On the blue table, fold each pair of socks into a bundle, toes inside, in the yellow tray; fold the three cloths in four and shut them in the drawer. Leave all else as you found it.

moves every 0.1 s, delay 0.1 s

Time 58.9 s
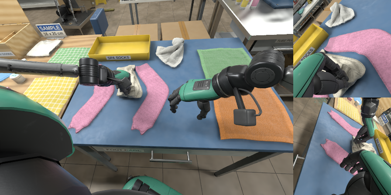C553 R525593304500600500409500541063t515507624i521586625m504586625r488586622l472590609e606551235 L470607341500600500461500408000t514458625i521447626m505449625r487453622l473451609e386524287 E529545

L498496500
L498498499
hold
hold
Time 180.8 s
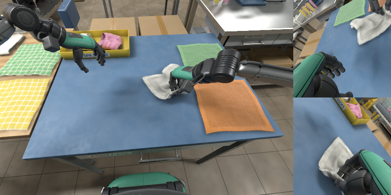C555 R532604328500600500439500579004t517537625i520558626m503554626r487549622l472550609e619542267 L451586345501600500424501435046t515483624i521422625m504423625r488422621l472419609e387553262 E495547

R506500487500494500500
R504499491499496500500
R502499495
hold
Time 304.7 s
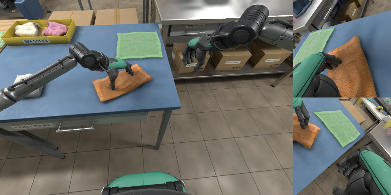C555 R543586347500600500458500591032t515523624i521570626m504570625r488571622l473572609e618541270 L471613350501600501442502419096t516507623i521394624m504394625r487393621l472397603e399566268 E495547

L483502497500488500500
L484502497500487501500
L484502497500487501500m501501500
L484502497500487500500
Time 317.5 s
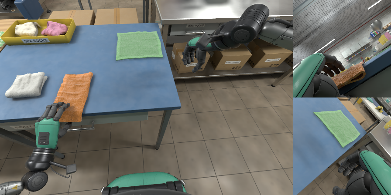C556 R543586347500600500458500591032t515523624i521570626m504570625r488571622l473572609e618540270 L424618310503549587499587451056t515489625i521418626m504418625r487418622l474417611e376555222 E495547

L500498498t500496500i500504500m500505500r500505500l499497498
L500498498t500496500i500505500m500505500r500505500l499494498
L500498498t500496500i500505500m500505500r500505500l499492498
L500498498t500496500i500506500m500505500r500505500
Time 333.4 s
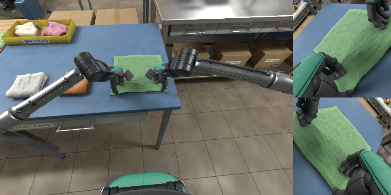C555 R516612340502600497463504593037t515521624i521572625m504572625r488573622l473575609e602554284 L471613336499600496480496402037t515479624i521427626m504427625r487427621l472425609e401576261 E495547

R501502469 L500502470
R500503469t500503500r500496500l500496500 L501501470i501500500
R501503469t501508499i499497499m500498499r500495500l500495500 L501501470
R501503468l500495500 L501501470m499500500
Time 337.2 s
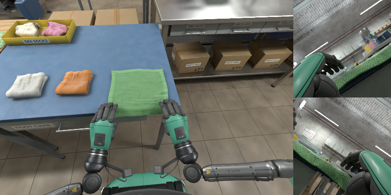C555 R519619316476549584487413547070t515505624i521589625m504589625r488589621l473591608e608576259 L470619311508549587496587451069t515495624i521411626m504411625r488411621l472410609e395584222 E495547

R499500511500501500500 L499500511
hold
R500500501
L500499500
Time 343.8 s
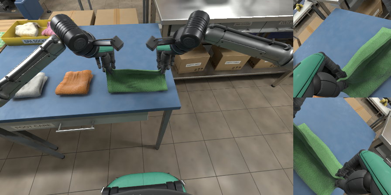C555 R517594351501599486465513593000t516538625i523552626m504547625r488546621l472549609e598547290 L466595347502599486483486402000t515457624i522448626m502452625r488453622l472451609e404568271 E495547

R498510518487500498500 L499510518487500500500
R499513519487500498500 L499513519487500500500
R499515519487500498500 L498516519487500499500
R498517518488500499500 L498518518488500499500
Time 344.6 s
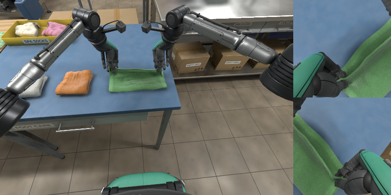C555 R515606363504588454467545583000t516538625i523552626m504547625r488546621l472549609e575549301 L465607359505588453482455413000t515457624i522448626m502452625r488453622l472451609e423562285 E495547

R500507505497500500500 L499507505498500500500
R500503502 L499503502499500500500
L500500501
R501500500
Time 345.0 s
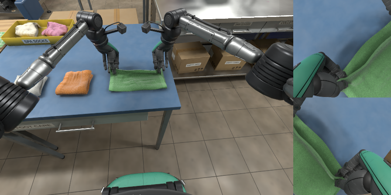C555 R515609365505587450466548581000t516538625i523552626m504547625r488546621l472549609e572550301 L465610361505586450482452414000t515457624i522448626m502452625r488453622l472451609e425562287 E495547

hold
hold
hold
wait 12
R500499501502500500500t505541477m501490494r500501500 L499499501501500500500t506464479i496525487r500499500
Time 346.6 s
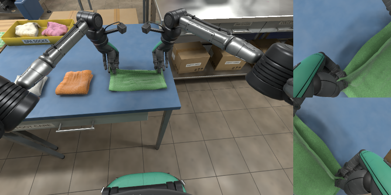C555 R515609365505587451466548581000t516538625i523552626m504547625r488547621l472549609e572550301 L465610361505587450482452414000t515457624i522448626m502451626r488453622l472451609e425562287 E495547

R500499503503500500500t503530486i497484493m501497497r499506501l499505501 L499499503503500500500t504476487i498516492m502504496r499494501l499495501
R500500505505500500500t500505496i498503498m500511499r499514501l499515501 L499499504506500500500t501500497i499496499m502490499r499487501l499485501
R499499506507500501500t499487499i499515500m499517500r499524502l500521500 L500499505507500501500t500518501i499485500m501482501r499481500l500479500
R499498506509500501500t499483500i497517499m499520501r500517500 L500498506508500501500t500522502i499483500m501484500r500486499
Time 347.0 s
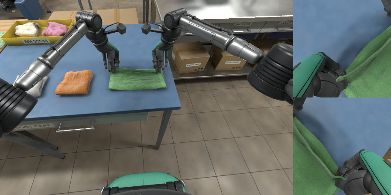C555 R515609368504591458466541585012t516534624i522561626m504560625r487566623l471566610e574550301 L464609364504591458482459411012t515465623i521438626m503438626r486437622l471434610e424563286 E495547

R500497506509500501500t499483500i498515499m499515500r501508499l501508499 L500497507509500501500t500520502i499486499m501487500r501492499l501492499
R499497506509500501500t500493500i499506499m500507500r501502499l501504499e510497498 L499497507510500500500t500508500i500495499m501494500r501494500l501496499
R499496507510500501500t500499500i500501500m500501500r500501499 L499496507510500500500t500501500
R499493507510500501500 L499494506510500501500i500501500
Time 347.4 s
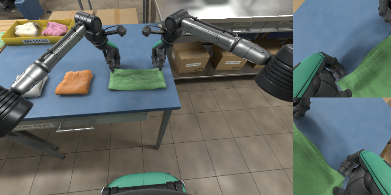C555 R515608371503595470466529589033t515523624i521571625m504571625r488570622l472572609e578549300 L464608367503595470482471406033t515478624i521429625m504430625r487430622l472428609e420564284 E495547

R500491505509500501500 L500491505509500501500e490499496
R500488504509500501500i500499500 L500489504509500501500
R500487502508500501500 L500486502508500501500
R499486500508500501500 L500486499507500500500
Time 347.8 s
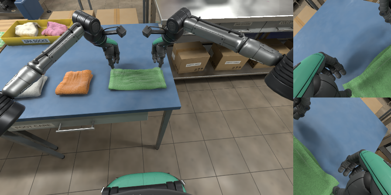C555 R515603373502598483465517592032t515523624i521570625m504570625r487570621l472572609e582549298 L464604369501598482483483403032t515477624i521430625m504430625r487430622l472428609e416564282 E495547

R500485497507499501500 L500485498507500500500
R500486495506499501500 L500486495507501501500
R501487493506499500500 L501487492506502501500
R501488491505498500500 L501489491505502500500
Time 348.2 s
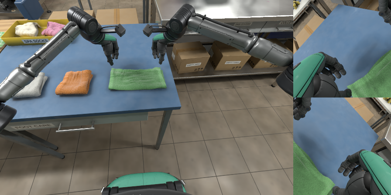C555 R515597371501600494464506593032t515523624i521570625m504570625r487570621l472572609e588547296 L464597367500600494481494402032t515477624i521430625m504429625r487430622l472428609e412565279 E495547

R501489490504498501500 L501490490504502500500
L500493493
R500498497
hold
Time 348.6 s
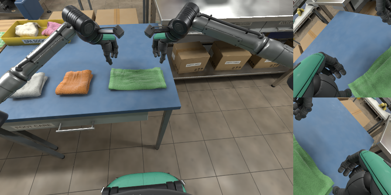C555 R515595369500600497463503593032t515523624i521570625m504570625r487570621l472572609e591547295 L464595365500600496480497402032t515477624i521430625m504429625r487430622l472428609e409565277 E495547

R500500500
R501500500500499500500 L501500500500501500500t500503500i500497500m500498500r500497500l500497500
R506498498501499500500 L505500498501505500500t500508500i500492500m500492500r500491500l500491500
R511495495501499500500 L508500496501509500500t500513500i500487500m500487500r500488500l500488500
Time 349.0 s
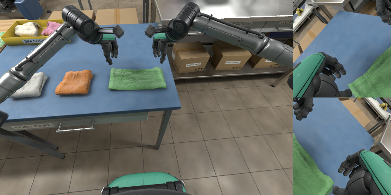C555 R516594369500600497462503592032t515523624i521570625m504570625r487570621l472572609e592547294 L465595365500600497477497403038t515480624i521426625m504427626r487426622l472424609e409565277 E495547

R513494494501498500500 L510499494501511500500t500516500i500484500m500484500r500486500l501488500
R513495494501498500500 L510499495501511500500t500518500i500483500m500483500r500483500l501488499
R513495494501499500500 L510500495501511500500t500518500i500483500m500483500r500484499l500488497
R513495493501499500500e513494492 L510500495501511500500t500517498i500484498m500483499r500485499l500488495
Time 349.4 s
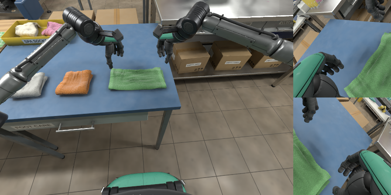C555 R522592366500600499460501592032t515523624i521570625m504570625r487570621l472572609e597546291 L469595363499600498460498409088t515505625i521401626m504402626r487403622l473405607e409566277 E495547

R513495493 L510499495501512500500r500491500l499490495
R512495493500499500500 L510499495500512499500i500495499m500494500r500494500l499493496
R512496492500498500500 L510500496500511499500r500496500
R511496492 L510500496501511500500
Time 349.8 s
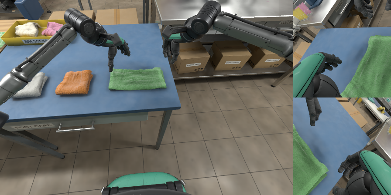C555 R528590363500600500458501591032t515523624i521570625m504570625r487570621l472572609e603544287 L474595361500600499445499417096t515512623i521393624m504393626r487394622l472399604e409566277 E495547

R511496492 L510500495501511500500
R511496492 L510499495500511500500
R511497492501500500500 L510500496500511500500
R511497491 L510501496500511499500
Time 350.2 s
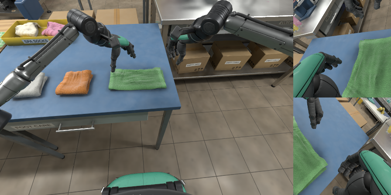C555 R532589360500600500458500591032t515523624i521570625m504570625r487570621l472572609e607543283 L478595360500600500433500426096t515512623i521394624m504393626r487393622l472399604e411566278 E495547

R510497491 L511503495500511499500
R510497491 L511504495500511500500
R510498490 L510507496500511500500
R510498489 L510509496500511500500
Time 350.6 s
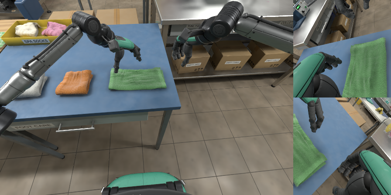C555 R537588356500600501458500591032t515523624i521570625m504570625r487570621l472572609e611542279 L483598358500600500420500440096t515512623i521394624m504393626r487393622l472399604e413566279 E495547

R509498489 L511511496501512500500
R509497489 L511512496501512499500
R509497489 L511512496500511499500
R509498489 L511513496500510500500
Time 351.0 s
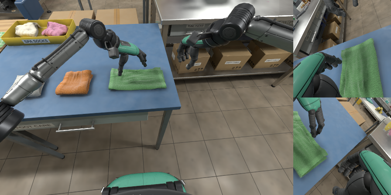C555 R540587352500600501458500591032t515523624i521570625m504570625r487570621l472572609e615541274 L487603356501600501412501452096t515512623i521394624m504393626r487393622l472399604e416568280 E495547

R508498489 L510512497500509500500
R506498491 L509510497500509500500
R504499493 L506508498500506500500
R503500496 L504505499500504500500
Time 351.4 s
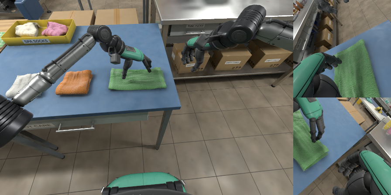C555 R543586347500600501458500591032t515523624i521570625m504570625r487570621l472572609e618540270 L491608355501600500407501464096t515512623i521394624m504393626r487393622l472399604e420569281 E495547

R501500498
L500500500
hold
hold
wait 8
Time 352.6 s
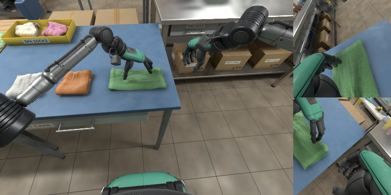C555 R543587347500600500458500591032t515523624i521570625m504570625r487570621l472572609e618540270 L491608355501600500406501465096t515512623i521394624m504393626r487393622l472397603e420569281 E495547

hold
hold
hold
hold
hold
hold
hold
hold
hold
hold
hold
Ll500498499
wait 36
L500502500
L500504500
L500507499
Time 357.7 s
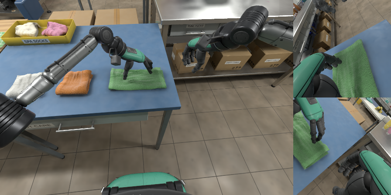C555 R543587347500600501458500591032t515523624i521570625m504570625r487570621l472572609e618540270 L491608355501600500406501465096t515512623i521394624m504393626r487393622l472396602e420569281 E495547

L500508499
L500509500
L500508500
L500506500
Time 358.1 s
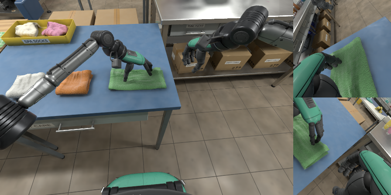C555 R543586347500600501458500591032t515523624i521570625m504570625r487570621l472572609e618540270 L491612355501600500406501465096t515512623i521394624m504393626r487393622l472396602e421571280 E495547

L500504500
hold
hold
Lt501500500
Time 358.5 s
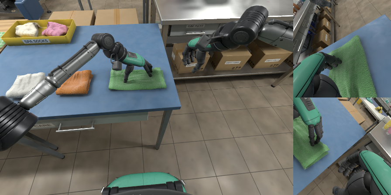C555 R543587347500600501458500591032t515523624i521570625m504570625r487570621l472572609e618540270 L491613355501600501406502465096t515513623i521394624m504393625r487393622l472396602e421571280 E495547

hold
Lm500501499
Li500501500
L500502499t501499500
hold
L500502499m500500501
Lt501498500
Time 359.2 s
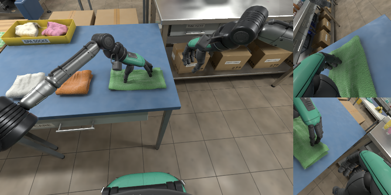C555 R543586347500600501458500591032t515523624i521570625m504570625r487570621l472572609e618540270 L491613355501600501406502465096t516511622i521394624m504394625r487393622l472396602e421571280 E495547

Lt501497500
Lt501497501
Lt500496501
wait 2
Li500501500
Li500503501m500501501
Li500504501
Li500505501
L499503500i500505501
L499503500500498500500i500505502
L499502499500495500500i500506502
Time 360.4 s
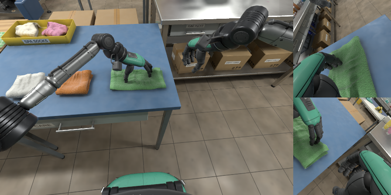C555 R543586347500600501458500591032t515523624i521570625m504570625r487570621l472572609e618540270 L491613355502600501407502464096t515509623i521399625m504394626r487393622l472396602e421571280 E495547

L498503499499492500500e494500498
L497503500499490501500m500500499
L497502500500488501500
L497503499500486500500
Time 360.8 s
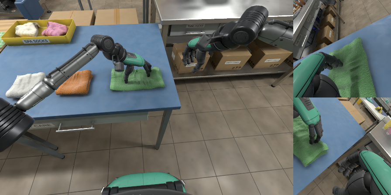C555 R543586347500600501458500591032t515523624i521570625m504570625r487570621l472572609e618540270 L491613355501600501412502452095t515508623i521402626m505394625r487393622l472396602e418571278 E495547

L496503499499486500500t502500500
L496503498499486500500m499499500
L496503499500485500500
L496503499500485500500
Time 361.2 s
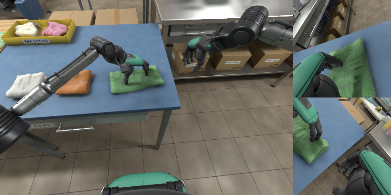C555 R543586347500600501458500591032t515523624i521570625m504570625r487570621l472572609e618540270 L490613355502600501423502437095t515508623i521403626m504394625r487393622l472396602e416573276 E495547

L496502499499486501500
L496502498499486501500
L496503498500486500500t502499500
L496503498500485500500
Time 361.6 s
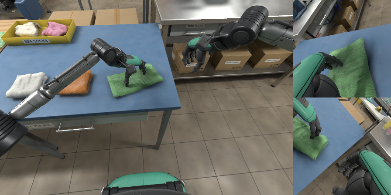C555 R543586347500600501458500591032t515523624i521570625m504570625r487570621l472572609e618540270 L488613354501600501439502421095t515508623i521403626m504394625r487393622l472396602e415575274 E495547

L495502498500485500500t502500500
L495502498500486500500
L494503498499486501500i500501500
L494502498499485501500m499499501
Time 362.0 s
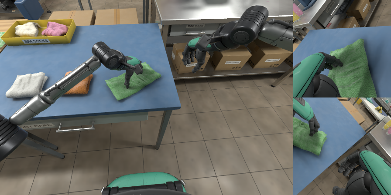C555 R543586347500600501458500591032t515523624i521570625m504570625r487570621l472572609e618540270 L486613354501600502454502411094t516508623i521403626m504394625r487393622l472396602e415577272 E495547

L494502498500485500500
L495502498500486500500
L494502497499486500500e501502499
L494502497499485500500i500502501
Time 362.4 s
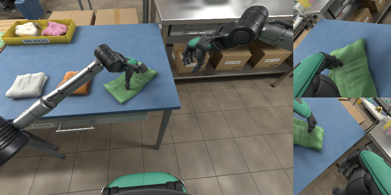C555 R543586347500600501458500591032t515523624i521570625m504570625r487570621l472572609e618540270 L484613353501600502473502404095t516508623i521402626m504393626r487393622l472396602e416578271 E495547

L494502497500485500500t500500501i500503501
L495502496500486500500
L495503496499486501500m499500499
L494503495499485501500i500501500
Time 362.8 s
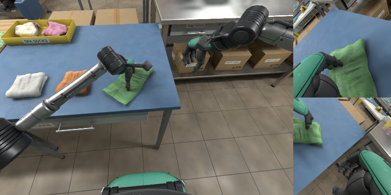C555 R543586347500600501458500591032t515523624i521570625m504570625r487570621l472572609e618540270 L482613352501600502496502400094t516508624i521403627m504394626r487393622l472396602e417580271 E495547

L494503495499485500500
L495503494500486500500t500501499i501500500
L495503493500486500500
L494503491499485500500
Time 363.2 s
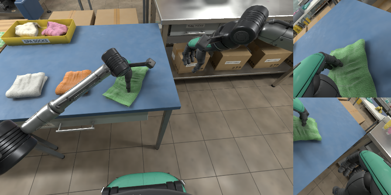C555 R543586347500600501458500591032t515523624i521570625m504570625r487570621l472572609e618540270 L480613350500600502514502401094t515507623i521402626m504393625r487393622l472396602e419582270 E495547

L495502488499486500500
L496502486500487501500t501500500i500501500
L497502483500489501500i499501500
L498502482499492500500e498503495
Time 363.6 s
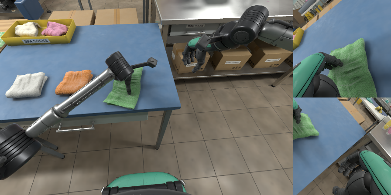C555 R543586347500600500458500591032t515523624i521570625m504570625r487570621l472572609e618540270 L478613344500600502535502406095t516507623i521402626m503393625r487393622l472396602e421584268 E495547

L498502483499495500500t500501500m500501501
L499502485499497500500
L500503489
L500503492
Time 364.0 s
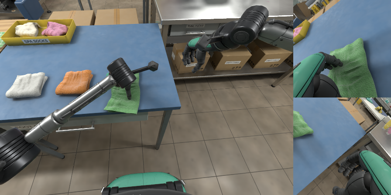C555 R543586347500600501458500591032t515523624i521570625m504570625r487570621l472572609e618540270 L478613338500600501539501408096t516508623i521402626m504393625r487393621l472396602e420585266 E495547

Lt499500500i500502500
Lm501502500
hold
Li500503501
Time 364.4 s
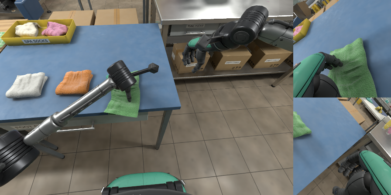C555 R543586347500600501458500591032t515523624i521570625m504570625r487570621l472572609e618540270 L478613337500600501539501408094t516508623i521403626m504394625r487393621l472396602e420586266 E495547

Li500504501
Lt499500500
hold
hold
hold
Lt498500500
Lm500501501
Li500503501
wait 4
Li500502500m499501500
hold
Li500501500
Lt500499500
Lt500499500
Lt500500499
Lt501500500m500500499
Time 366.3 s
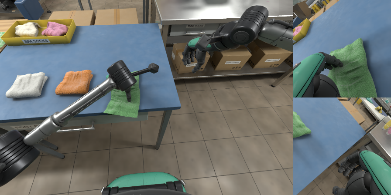C555 R543586347500600501458500591032t515523624i521570625m504570625r487570621l472572609e618540270 L478613337500600501539501408095t515508622i521403626m504394625r487393621l472396602e420586266 E495547

Lt500500501
Lt500500501
hold
Lm500500501
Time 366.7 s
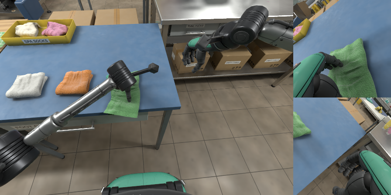C555 R543586347500600501458500591032t515523624i521570625m504570625r487570621l472572609e618540270 L478613337500600501539501408094t515508624i521403626m504394625r487393621l472396602e420586266 E495547

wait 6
Lt501500499
hold
hold
hold
